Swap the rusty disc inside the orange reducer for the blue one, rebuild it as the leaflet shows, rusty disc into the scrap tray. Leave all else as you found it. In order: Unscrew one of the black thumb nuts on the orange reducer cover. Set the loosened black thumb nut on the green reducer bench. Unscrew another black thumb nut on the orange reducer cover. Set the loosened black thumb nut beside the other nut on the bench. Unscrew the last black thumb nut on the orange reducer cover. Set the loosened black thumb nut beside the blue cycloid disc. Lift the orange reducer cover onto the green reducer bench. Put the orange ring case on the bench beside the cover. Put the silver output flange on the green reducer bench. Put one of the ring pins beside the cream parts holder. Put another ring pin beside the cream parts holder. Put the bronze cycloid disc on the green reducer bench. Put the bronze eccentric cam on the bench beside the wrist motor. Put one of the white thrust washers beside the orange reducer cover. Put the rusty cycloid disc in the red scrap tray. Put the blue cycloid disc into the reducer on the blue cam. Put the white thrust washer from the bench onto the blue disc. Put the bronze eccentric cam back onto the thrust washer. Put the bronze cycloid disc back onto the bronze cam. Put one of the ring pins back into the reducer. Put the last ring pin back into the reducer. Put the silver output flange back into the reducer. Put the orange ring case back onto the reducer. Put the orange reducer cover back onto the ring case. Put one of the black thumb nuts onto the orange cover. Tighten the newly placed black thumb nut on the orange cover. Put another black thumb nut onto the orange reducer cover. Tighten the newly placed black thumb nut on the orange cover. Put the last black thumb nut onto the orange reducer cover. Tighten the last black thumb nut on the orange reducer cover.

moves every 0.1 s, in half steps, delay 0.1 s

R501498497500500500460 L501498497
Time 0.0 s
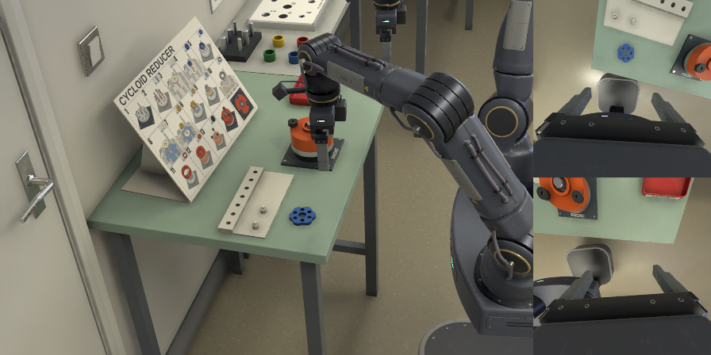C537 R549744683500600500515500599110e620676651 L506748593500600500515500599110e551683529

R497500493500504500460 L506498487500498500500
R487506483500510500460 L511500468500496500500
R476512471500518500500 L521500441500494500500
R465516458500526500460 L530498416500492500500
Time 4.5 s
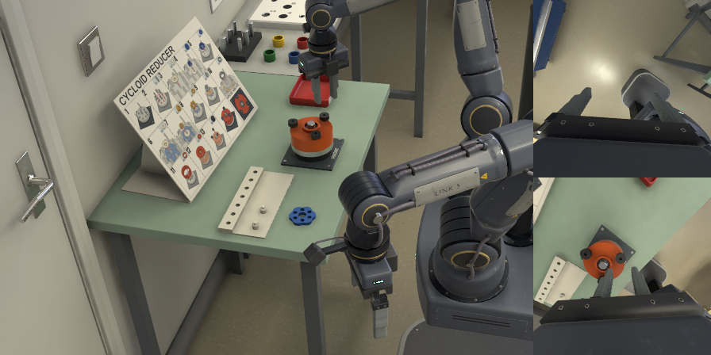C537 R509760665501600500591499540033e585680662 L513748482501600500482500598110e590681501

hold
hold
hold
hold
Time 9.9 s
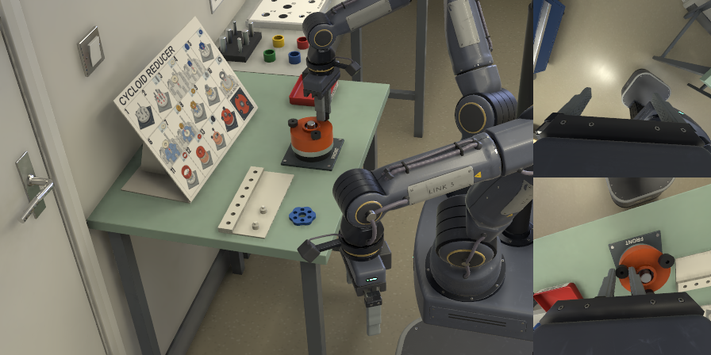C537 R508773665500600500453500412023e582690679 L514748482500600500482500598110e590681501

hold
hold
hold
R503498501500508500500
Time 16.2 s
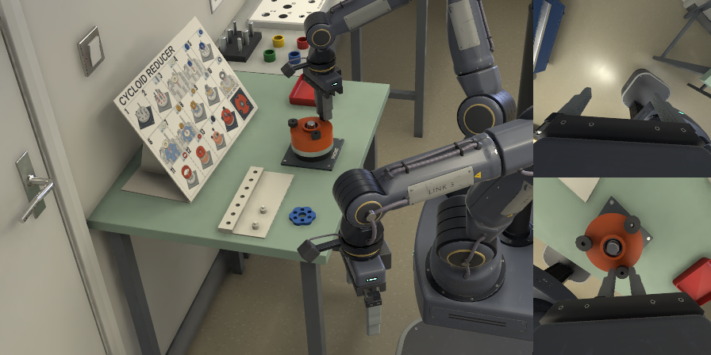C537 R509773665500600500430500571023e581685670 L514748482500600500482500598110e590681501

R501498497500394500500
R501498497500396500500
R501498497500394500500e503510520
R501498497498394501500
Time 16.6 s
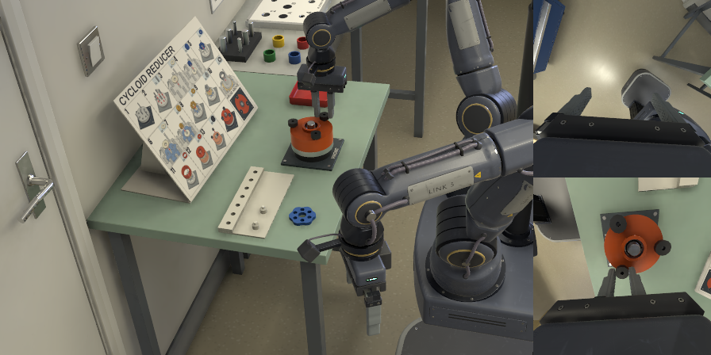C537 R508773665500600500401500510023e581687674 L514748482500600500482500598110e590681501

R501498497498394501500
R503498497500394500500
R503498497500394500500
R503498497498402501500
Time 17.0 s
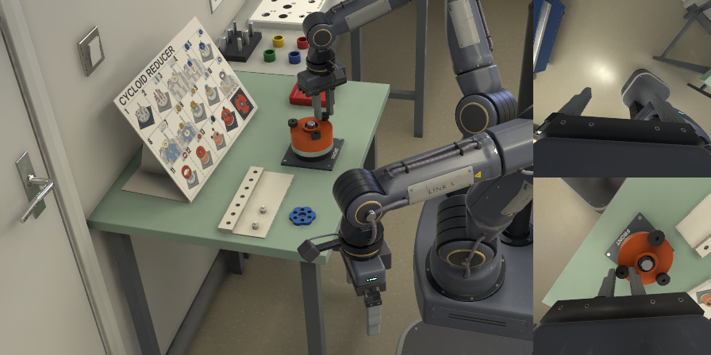C537 R508773665500600500423500436023e582689677 L514748482500600500482500598110e590681501

R503498497498440501500
R503498497500476500500
hold
hold
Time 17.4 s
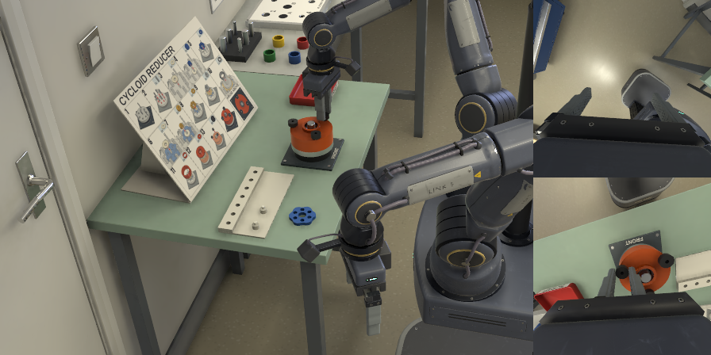C537 R508773665500600500453500412023e582690678 L514748482500600500482500598110e590681501

R502498499500500500500
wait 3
R502498499500502500510
R502498499500500500508
R502498499500500500500
hold
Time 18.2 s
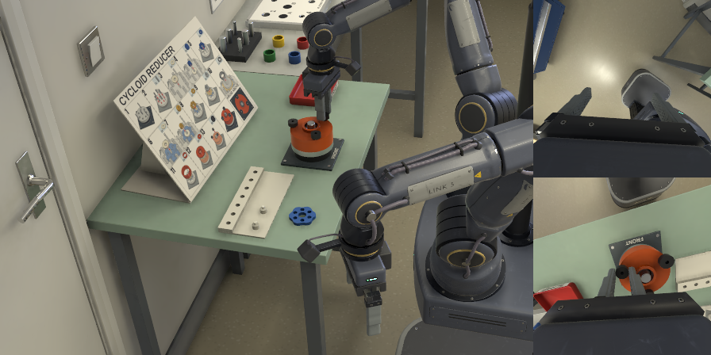C537 R508773665500600500453500412026e582690678 L514748482500600500482500598110e590681501

hold
hold
R502500499500504500500
R502500499500538500500
R504498499500578500500
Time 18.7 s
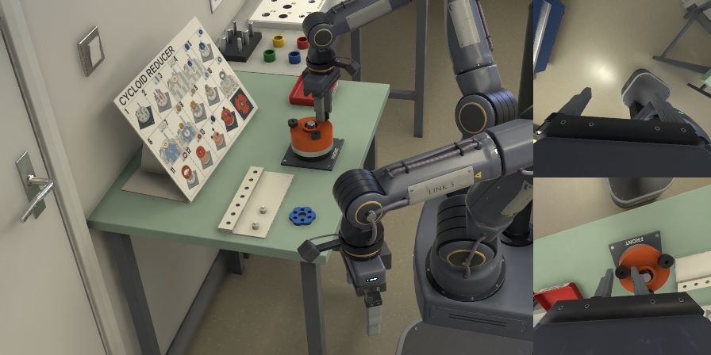C537 R508773665500600500443500418031e581689678 L514748482500600500482500598110e590681501

R502498499498602501500
R502498499498606501500
R502498499500608500500
R502498499502606499500
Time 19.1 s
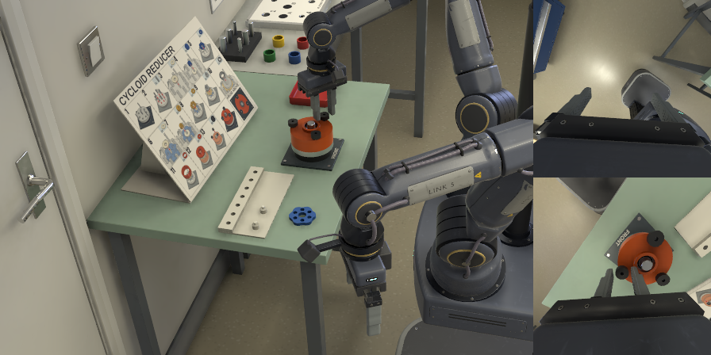C537 R509773665500600500402500480031e582687674 L514748482500600500482500598110e590681501

R502500499500606500500
R500500500500606500500
R503498501500608500500
R503498501500608500500
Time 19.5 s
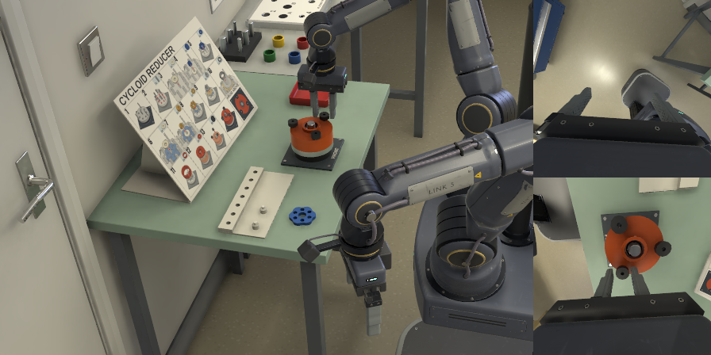C537 R508773665500600500417500556031e581685671 L514748482500600500482500598110e590681501

R502500499500606500500
R502500499500606500500
R502498499500606500500
R502498499500606500500e500496494
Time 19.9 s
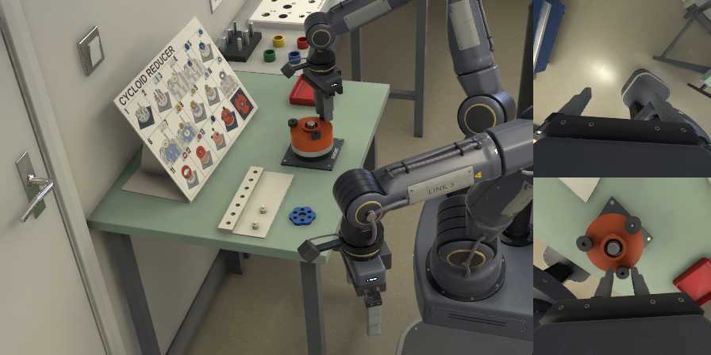C537 R509773665500600500473500596031e581683667 L514748482500600500482500598110e590681501

R500500500500604500500
R503500501500604500500
R502498499500608500500
R502498499500608500500
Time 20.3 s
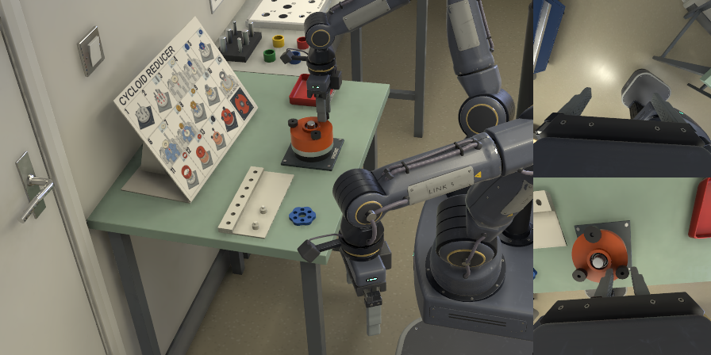C537 R509773665500600500558500581031e580682665 L514748482500600500482500598110e590681501

R501500502500604500500
R503500501500604500500
R502498499501606502500
R502498499501604502500
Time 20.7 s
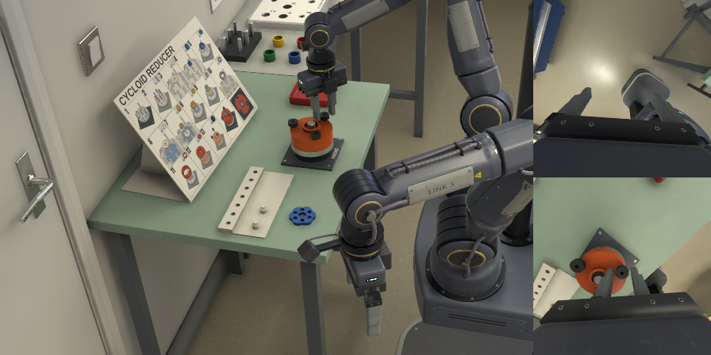C537 R509773665500600500599500517031e579681663 L514748482500600500482500598110e590681501

R502500499498608501500
R502500499500606500500
R501498502500604500500
R502498499500604500500
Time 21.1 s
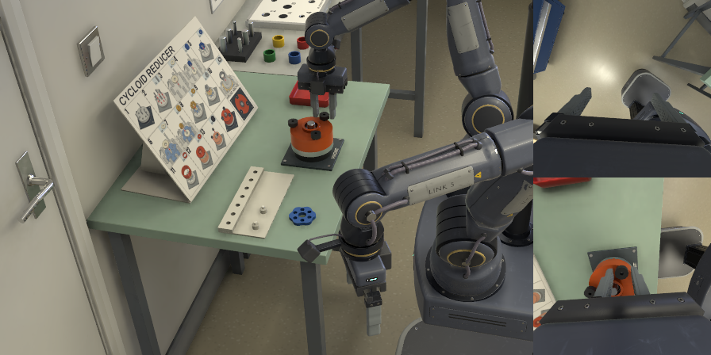C537 R509773665500600500581500441031e579680660 L514748482500600500482500598110e590681501

R503500501500608500500
R502500499500604500500e500498494
R500500500500572500500
R501498502500526500500
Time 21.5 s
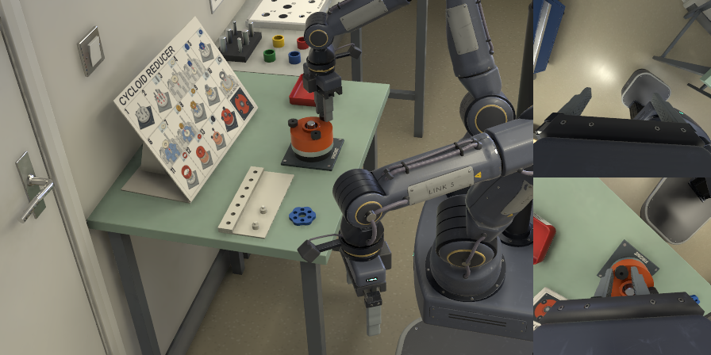C537 R509773665500600500524500403031e578679658 L514748482500600500482500598110e590681501

hold
R502498499501500502481
hold
hold
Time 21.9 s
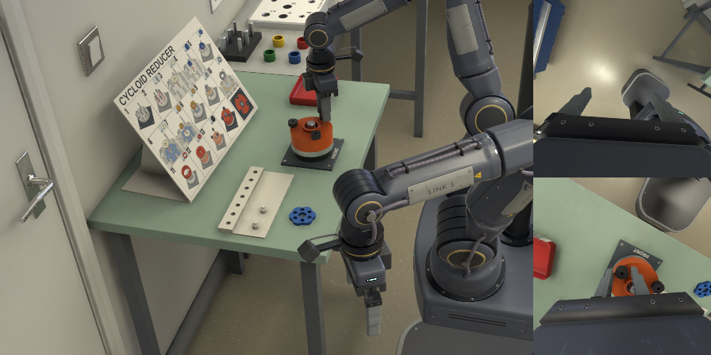C537 R508773665500600500522500402031e578679658 L514748482500600500482500598110e590681501

hold
hold
hold
R504500499500456500500
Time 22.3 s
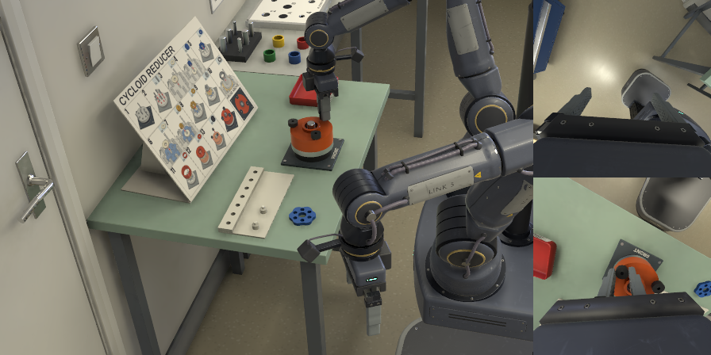C537 R508773665499600500525500403024e578679658 L514748482500600500482500598110e590681501

R504500499500412500500
R504500499500392500500
R502500499500392500500
R502500499500392500500
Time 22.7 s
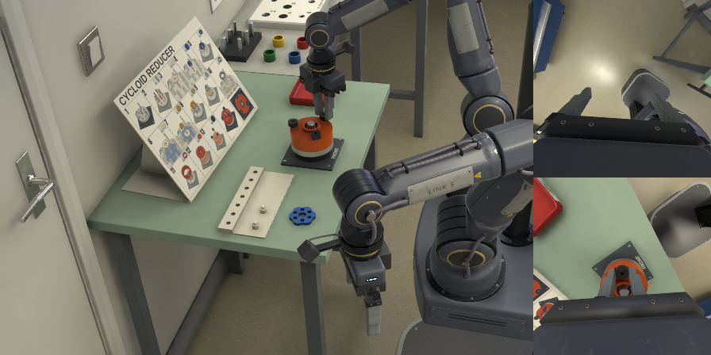C537 R508773665500600500580500441024e579680660 L514748482500600500482500598110e590681501

R502500499500392500500
R502500499500392500500
R502500499500394500500
R502500499500392500500
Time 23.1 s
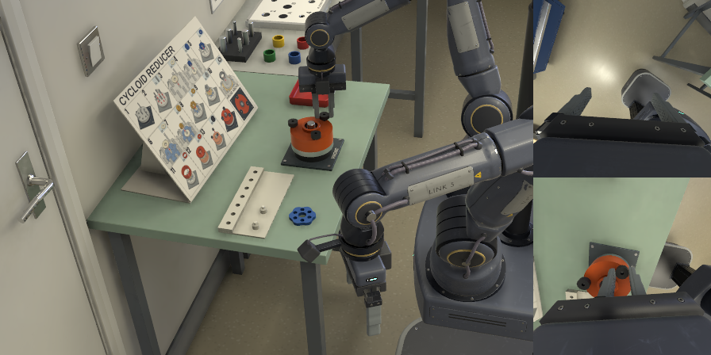C537 R508773665500600500599500515024e579681663 L514748482500600500482500598110e590681501

R502500499500392500500
R502500499500394500500
R502498499500394500500
R502498499500392500500
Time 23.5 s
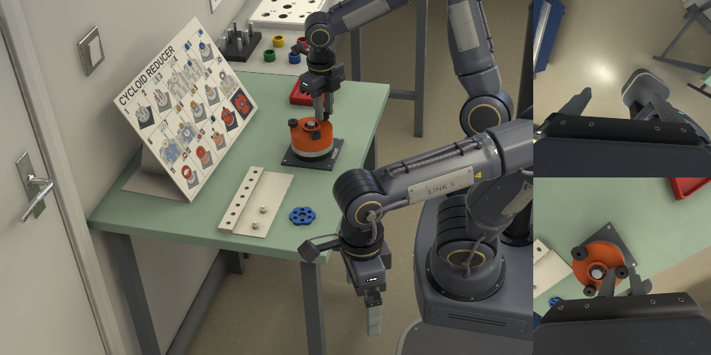C537 R509773665500600500558500582024e580682665 L514748482500600500482500598110e590681501

R502498499500394500500e504508518
R502498499501394502500
R502498499501394502500
R502498499500394500500
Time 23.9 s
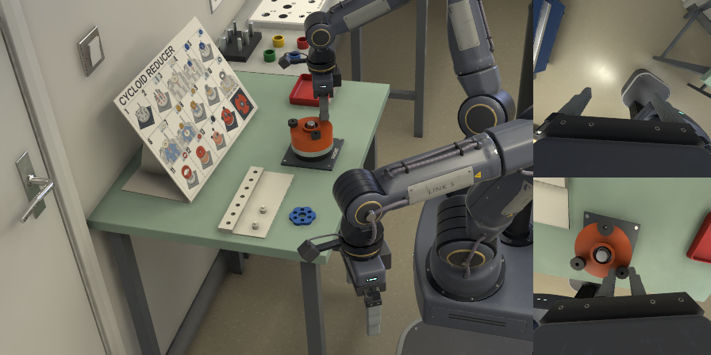C537 R509773665500600500473500596024e581683668 L514748482500600500482500598110e590681501

R502498499500392500500
R502498499500392500500
R502498499500394500500
R502498499500394500500
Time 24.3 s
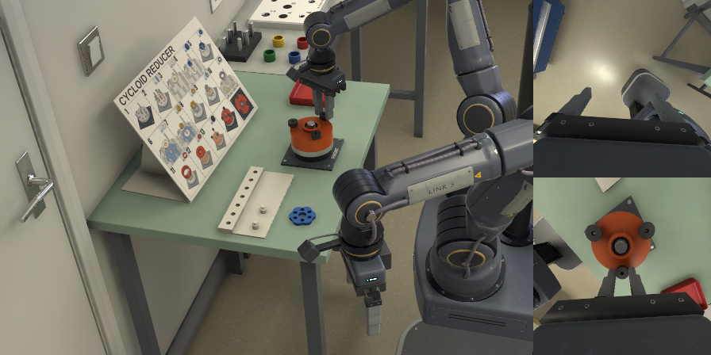C537 R509773665500600500417500556024e581685671 L514748482500600500482500598110e590681501

R502498499500394500500
R502498499501394502500
R502498499501392502500e503512520
R502498499500392500500
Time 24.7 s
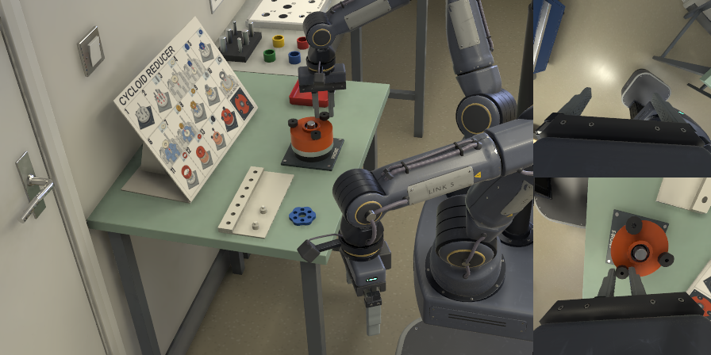C537 R508773665500600500402500481024e581687674 L514748482500600500482500598110e590681501

R502498499498392501500
R502498499498394501500
R502498499500400500500
R502498499500438500500
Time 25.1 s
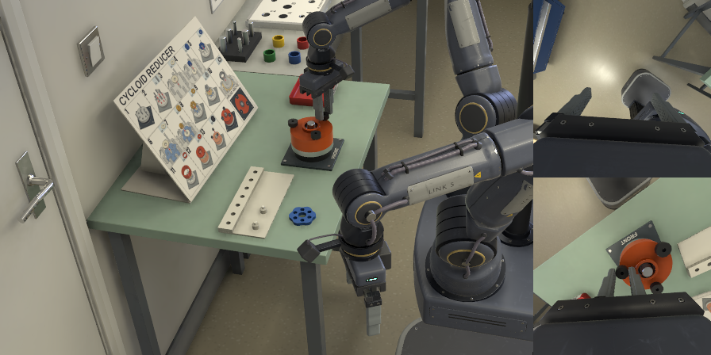C537 R508773665500600500449500414024e582689678 L514748482500600500482500598110e590681501

R502498499500476500500
hold
hold
R504498499500500500510
R504498499500500500507
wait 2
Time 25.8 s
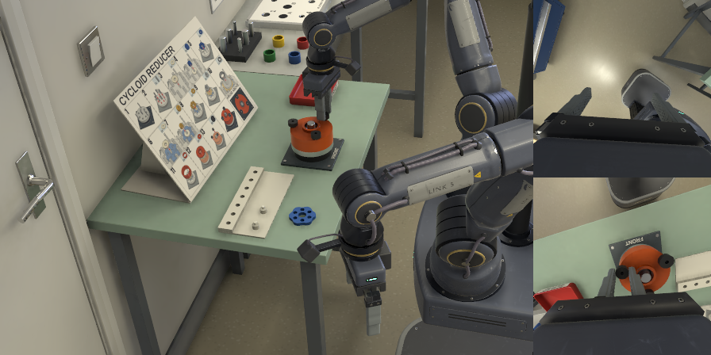C537 R508773665500600500453500412024e582689678 L514748482500600500482500598110e590681501

hold
hold
R500500500500508500500
R500500500500544500500
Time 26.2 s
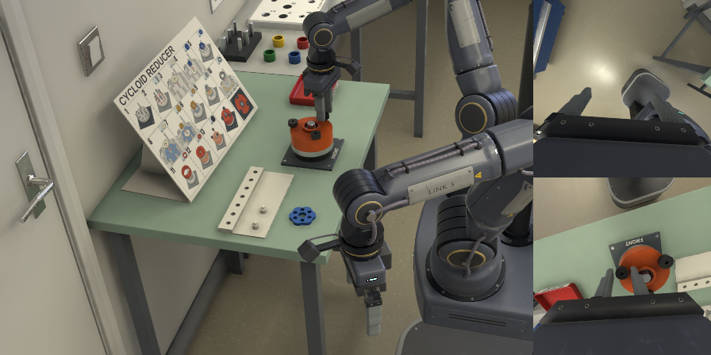C537 R509773665500600500450500413031e582689678 L514748482500600500482500598110e590681501

R502498499500584500500
R502498499501602502500
R502500499501606502500
R502498499500608500500
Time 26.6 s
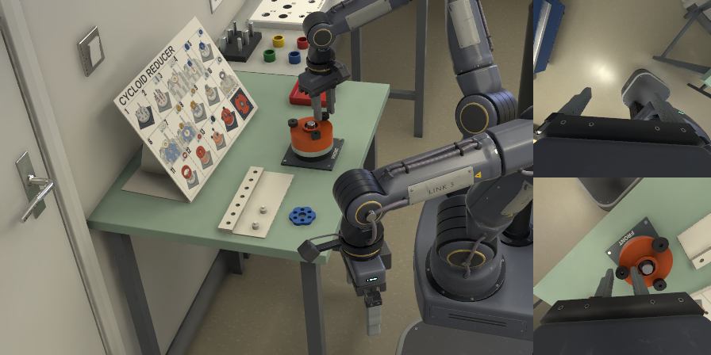C537 R509773665500600500406500465031e582687674 L514748482500600500482500598110e590681501

R503498501500606500500
R501498502500604500500
R502500499500604500500
R502500499500606500500
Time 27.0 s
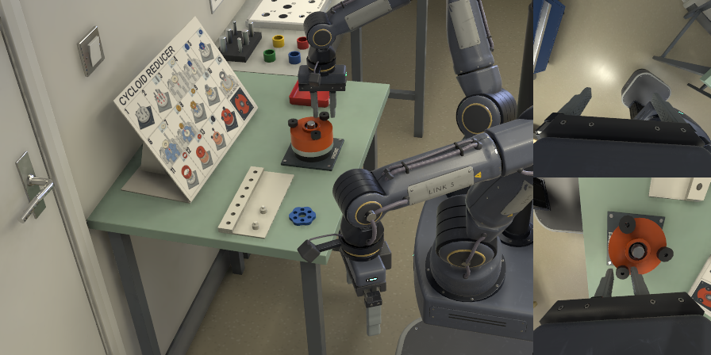C537 R509773665500600500406500533031e581685671 L514748482500600500482500598110e590681501

R502498499500606500500
R502498499500608500500
R502498499500606500500e500496494
R503500501500604500500
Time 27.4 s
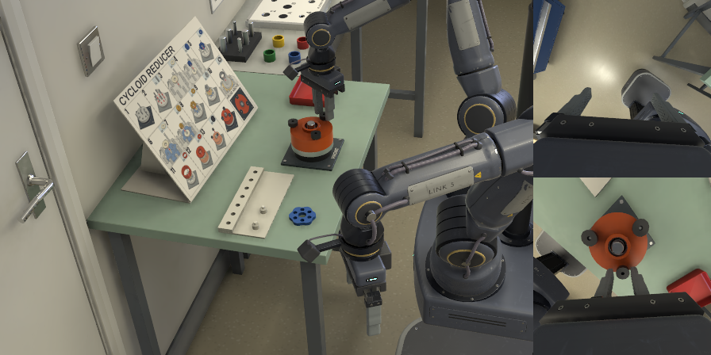C537 R509773665500600500458500591031e581684668 L514748482500600500482500598110e590681501

R501500502500606500500
R500498500500606500500
R502498499500606500500
R502498499501606502500
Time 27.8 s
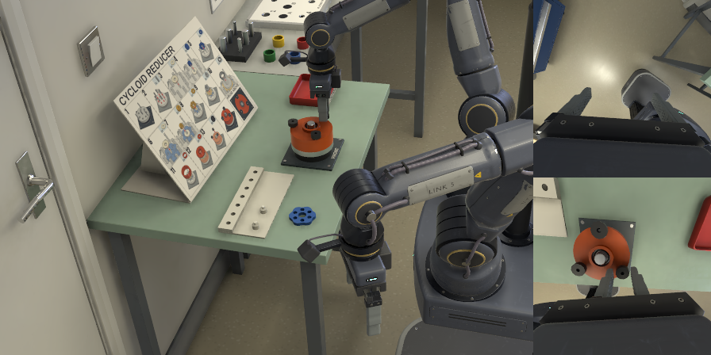C537 R509773665500600500544500590031e580682666 L514748482500600500482500598110e590681501

R502498499501604502500
R502500499500606500500
R502500499498608501500
R501498502500608500500
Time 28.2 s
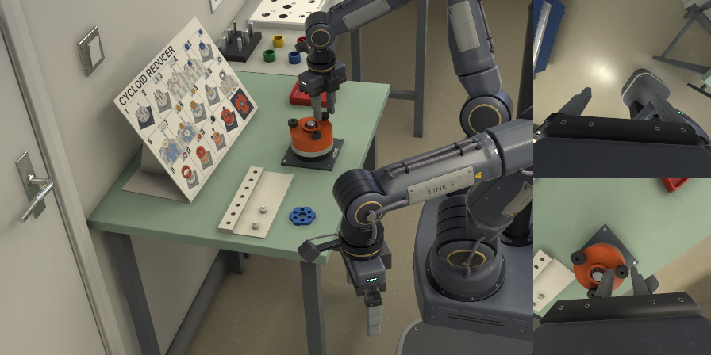C537 R508773665500600500595500532031e580681663 L514748482500600500482500598110e590681501

R503498501500606500500
R502500499500606500500
R502500499500606500500
R502498499500608500500
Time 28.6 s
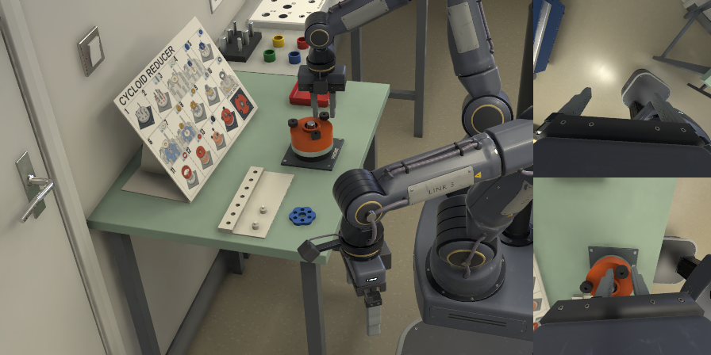C537 R509773665500600500589500455031e579680660 L514748482500600500482500598110e590681501

R503498501500608500500e500498494
R503498501501606502500
R503500501500600500500
R501498497500562500500
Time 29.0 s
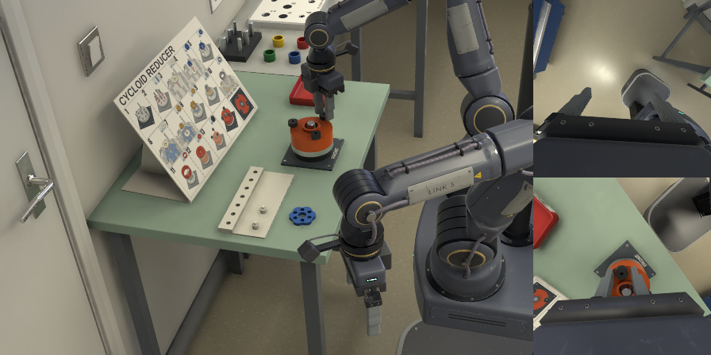C537 R509773665500600500532500405031e579679658 L514748482500600500482500598110e590681501

R500498500500522500500
hold
R503500501500500500481
R502500499
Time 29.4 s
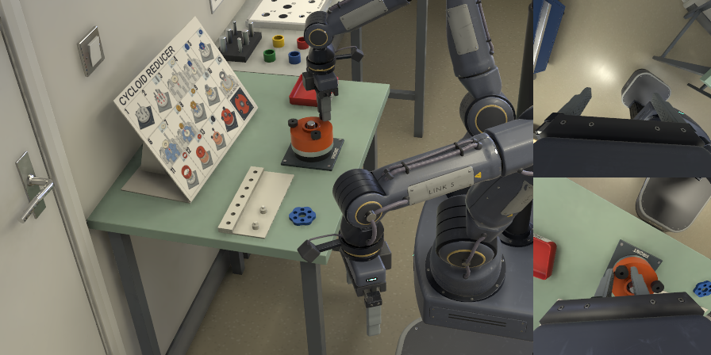C537 R509773665500600500522500402031e578679658 L514748482500600500482500598110e590681501

hold
hold
hold
hold
